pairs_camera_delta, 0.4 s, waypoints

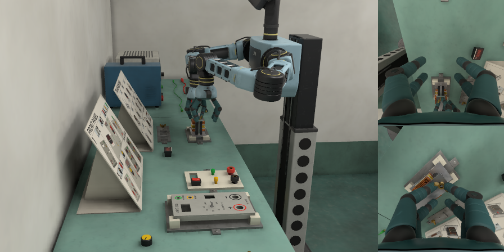R 30 -46 1829, -1 95 31, -56 25 -79, 11, tips 19 -14 131, 19 13 131, -19 15 131, -19 -15 131. L 64 -33 1625, -1 95 31, -100 2 -9, 55, tips 19 36 131, 19 -35 131, -19 -35 131, -19 36 131. Base. Camera 635, 1 -95 -31

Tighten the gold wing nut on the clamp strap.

R: position x=+3 y=-1 z=+4 rotation rx=+0.0 ry=+11.8 rz=+3.8 grip=-11 thumb thumb_x=+0 thumb_y=+0 thumb_z=+0 index index_x=+0 index_y=-8 index_z=-3 middle middle_x=+0 middle_y=+0 middle_z=+0 ring ring_x=+0 ring_y=+0 ring_z=+0 | L: position x=+0 y=+0 z=+0 rotation rx=-0.1 ry=-0.2 rz=+0.3 grip=+1 thumb thumb_x=+0 thumb_y=+0 thumb_z=+0 index index_x=+0 index_y=+0 index_z=+0 middle middle_x=+0 middle_y=+0 middle_z=+0 ring ring_x=+0 ring_y=+1 ring_z=+0 | base forward=+0 left=-1 turn_left=+0.0
